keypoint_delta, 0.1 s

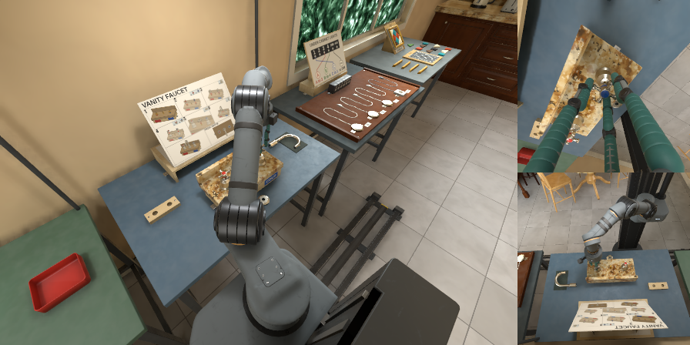R 6 636 731, 1 100 1, 89 -2 46, 42. Base. Camera 808, 0 74 67, 100 0 0

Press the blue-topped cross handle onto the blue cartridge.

R501504500508501504492501496 B500500500
